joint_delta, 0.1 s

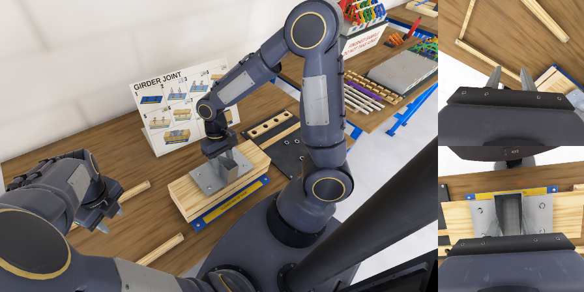R joints -25 32 -15 115 -5 56 28, 326 -126 128, -33 6 -94, 17 98 0, 41. L joints 1 18 4 114 -27 53 40, 400 227 172, 0 0 -100, 35 -94 0, 42. Torso joints 581. Base. Camera 43 227 760, 43 -49 -76, -72 -69 3

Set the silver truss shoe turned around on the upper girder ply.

R491511483501510489487490 L500501500501499498500499 T501 B500500500
